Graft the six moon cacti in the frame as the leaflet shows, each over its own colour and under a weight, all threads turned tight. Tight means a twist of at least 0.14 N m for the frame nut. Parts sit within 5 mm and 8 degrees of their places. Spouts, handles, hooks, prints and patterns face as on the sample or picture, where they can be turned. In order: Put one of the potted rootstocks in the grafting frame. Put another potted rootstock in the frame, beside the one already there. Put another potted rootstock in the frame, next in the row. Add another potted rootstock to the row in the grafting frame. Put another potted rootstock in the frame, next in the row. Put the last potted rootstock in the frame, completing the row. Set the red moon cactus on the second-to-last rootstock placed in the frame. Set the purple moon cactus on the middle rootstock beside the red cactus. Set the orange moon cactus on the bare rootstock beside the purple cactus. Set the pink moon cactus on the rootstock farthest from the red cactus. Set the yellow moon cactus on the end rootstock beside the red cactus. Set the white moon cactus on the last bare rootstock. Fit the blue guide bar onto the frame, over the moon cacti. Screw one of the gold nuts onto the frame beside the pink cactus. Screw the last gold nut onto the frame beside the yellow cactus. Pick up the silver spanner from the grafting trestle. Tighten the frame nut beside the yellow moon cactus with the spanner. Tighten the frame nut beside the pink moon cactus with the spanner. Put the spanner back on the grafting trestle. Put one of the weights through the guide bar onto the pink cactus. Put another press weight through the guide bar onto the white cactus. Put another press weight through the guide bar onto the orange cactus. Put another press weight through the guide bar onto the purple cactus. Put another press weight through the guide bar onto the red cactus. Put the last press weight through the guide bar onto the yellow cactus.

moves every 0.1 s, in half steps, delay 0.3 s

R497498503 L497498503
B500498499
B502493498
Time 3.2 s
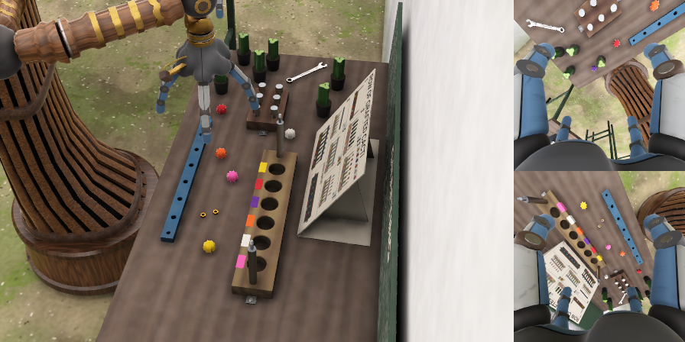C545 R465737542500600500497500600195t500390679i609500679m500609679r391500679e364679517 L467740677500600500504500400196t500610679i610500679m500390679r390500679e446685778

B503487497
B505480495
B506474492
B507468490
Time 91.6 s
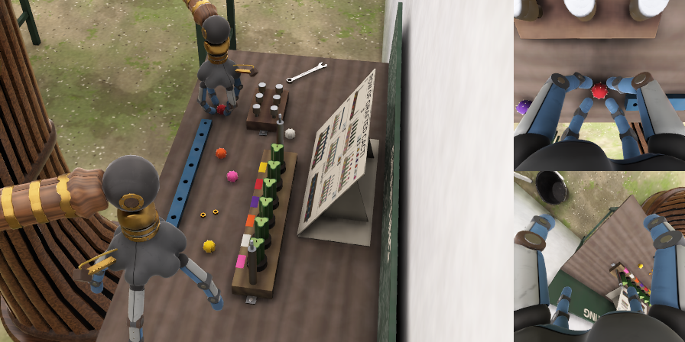C545 R449737411500600500517500598195t500390679i609500679m500609679r391500679e346679407 L465825650499600500557500418045t500532679i532500679m500468679r468500678e409729734

Lt500496500i495500500m500505500r504500500
Lt500495500i495500500m500505500
Lt500496500i494500500m500505500r504500500
L499500501t500496500i494500500m500505500r504500500
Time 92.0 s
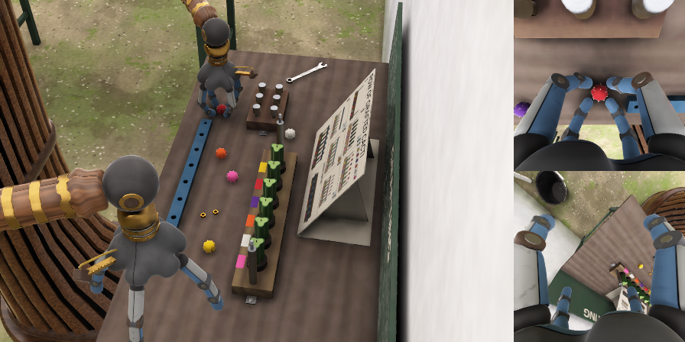C545 R449737411500600500517500598195t500390679i609500679m500609679r391500679e346679407 L464826650500600500557500418044t500532679i531500679m500468679r468500679e409729734

Lt500496500i494500500m500505500r504500500
Lt500496500i494500499m500506499r505500500
Lt500495500i499500499m500506499r505500500
Lt500498499i496500498m500504498r503501498
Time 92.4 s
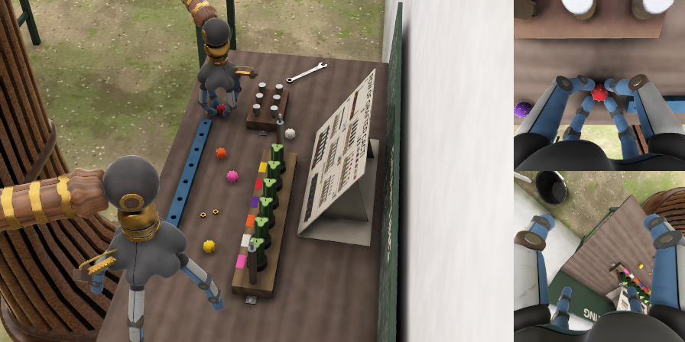C545 R449737411500600500517500598195t500390679i609500679m500609679r391500679e346679407 L464826650500600500557500418033t500526679i525500679m500474679r473500679e409729734

Lt500496497i491500496m500508496r507501496
Lt500497498i492500497m499505497r505501497
Lt500497498i494499497r504500498
hold
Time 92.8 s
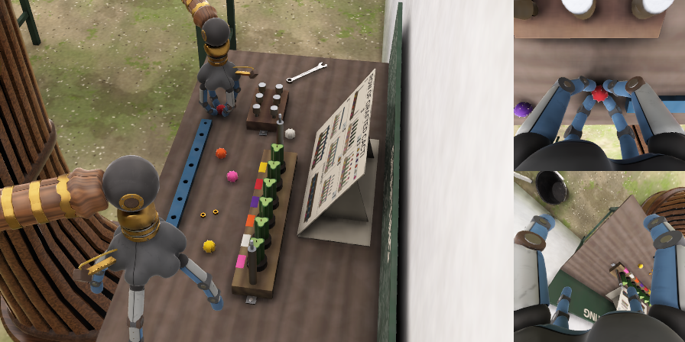C545 R449737411500600500517500598195t500390679i609500679m500609679r391500679e346679407 L464826650500600500557500418027t500524680i523500679m501477680r475499680e409729734

Lm500504498
hold
L500496500
L501482496m500505497r505500497
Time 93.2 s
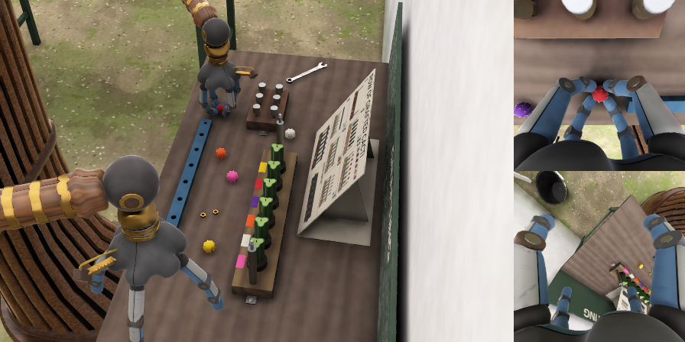C545 R449737411500600500517500598195t500390679i609500679m500609679r391500679e346679407 L464826650500600500557500418027t500524679i522500679m500477679r475500679e409729734

L504466487e515494495
L515450464e539496482
L525442439t500496498i494500497e566496469
L532444423i493500497m500506498r506500498e582500454
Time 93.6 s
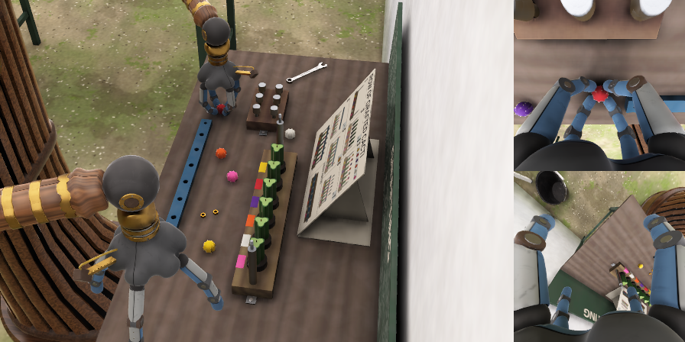C545 R449737411500600500517500598195t500390679i609500679m500609679r391500679e346679407 L465825649500600500557500418027t500524678i522500679m500477679r475500678e409728734

L536450416m500507497e588504445
L535452414t500496498r507501497e588502440
L535450414e586496436
L536450416i492500497e583494430
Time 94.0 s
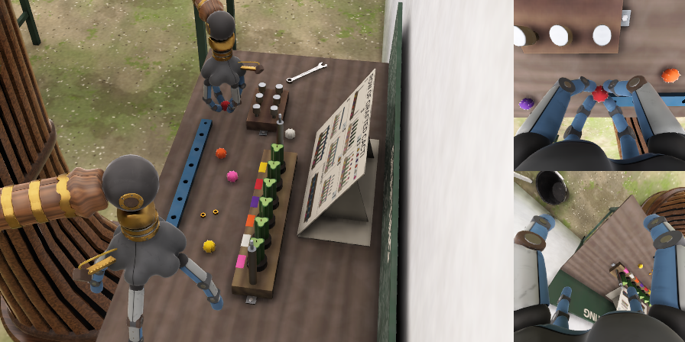C545 R449737411500600500517500598195t500390679i609500679m500609679r391500679e346679407 L471812635500600500557500418027t500524678i522500679m500477679r475500678e426728725

L535452417
L533452416
L536452416
L536452416
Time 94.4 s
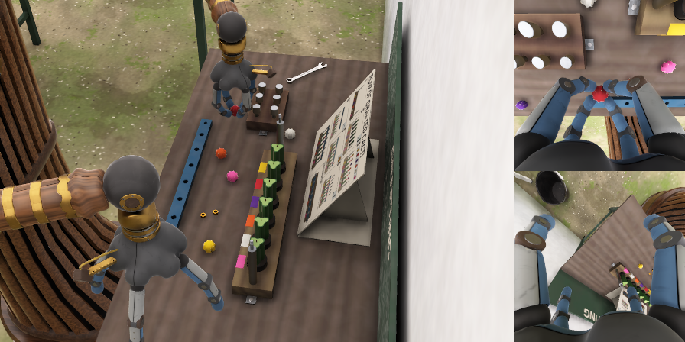C545 R449737411500600500517500598195t500390679i609500679m500609679r391500679e346679407 L478802618499600500557501418027t500524678i522501679m500478678r476500678e440727714

L536452416
L536454416
L537460414e552484414
L536476410e546492408
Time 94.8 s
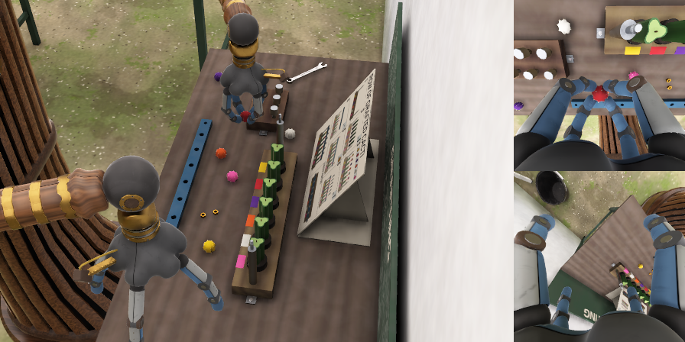C545 R449737411500600500517500598195t500390679i609500679m500609679r391500679e345679407 L488791596499600500557501418027t500524678i522501679m500478678r476500678e459721694

L537494408e540496406
L539510410
L536522416
L527524437
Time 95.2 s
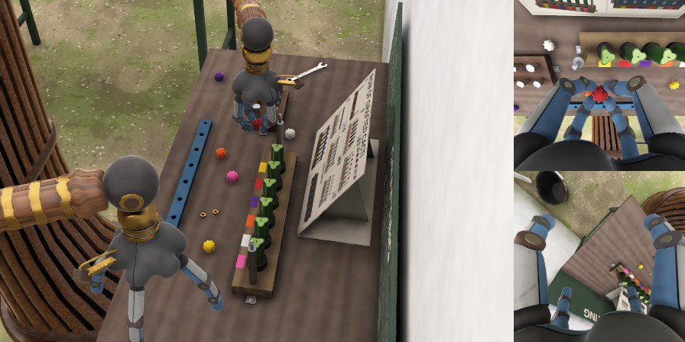C545 R449737411500600500517500598195t500390679i609500679m500609679r391500679e345679407 L495784579499600500557501418027t500524678i522501679m500478678r476500678e468718679

L517520461
L508510486
hold
hold
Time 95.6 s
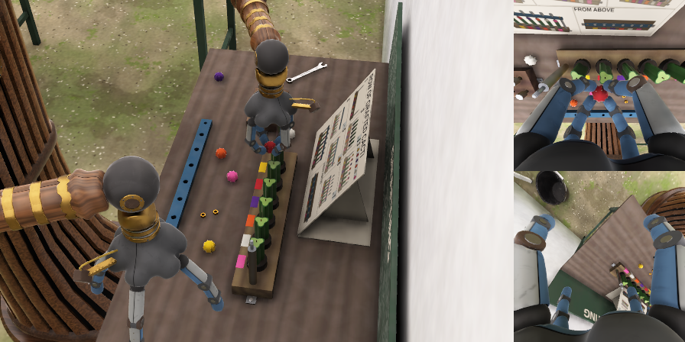C545 R449737411500600500517500598195t500390679i609500679m500609679r391500679e345679407 L503788560499600501557501418027t500524678i522501679m500478678r476500678e474718660

hold
L499514501
L499528501
L497528503
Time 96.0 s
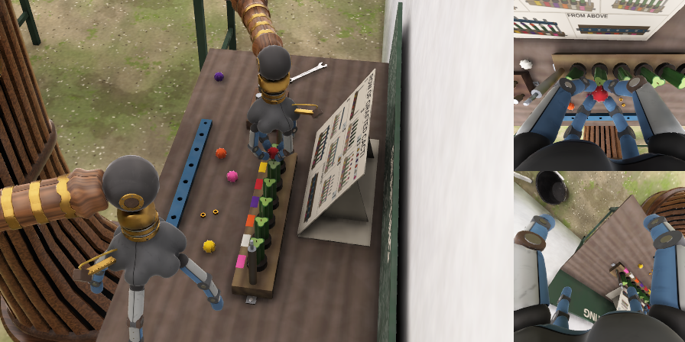C545 R449736411500600500517500598195t500390679i609500679m500609679r391500679e345679407 L504789558500600500557500418027t500524678i522501679m500478678r476500678e474719658

L497520503
L497516503
L500514503i492499496m499506498
hold
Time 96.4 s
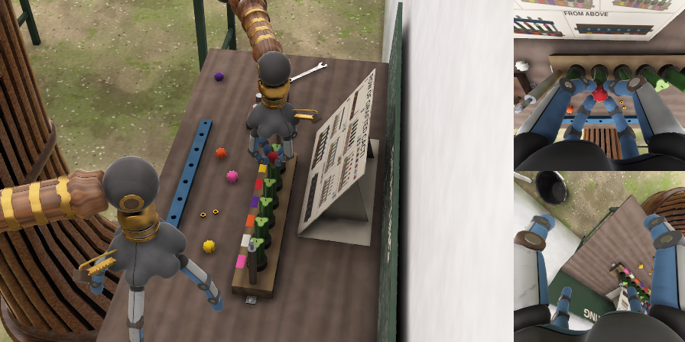C545 R449737411500600500517500598195t500390679i609500679m500609679r391500679e345679407 L504794558499600500557501418027t500524678i522501679m500478678r476500678e473721658

L497506503
hold
hold
L496502502t500497499i494500497m499504498r504501499
